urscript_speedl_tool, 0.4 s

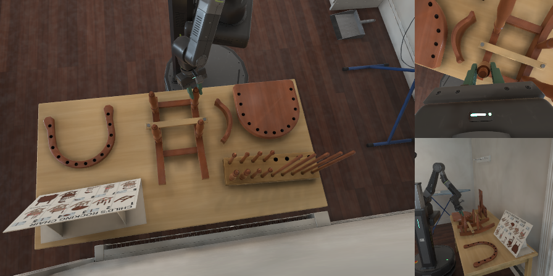R 32 1116 557, 20 93 -31, -85 0 -53, 30. Base. Camera 1303, 7 95 31, 100 -7 0

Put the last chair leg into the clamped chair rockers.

speedl(in_tool([0.000, 0.000, 0.000, 0.00, 0.00, 0.00]), a=5)
rq_move(152)
set_base([0.000, 0.000, 0.000])
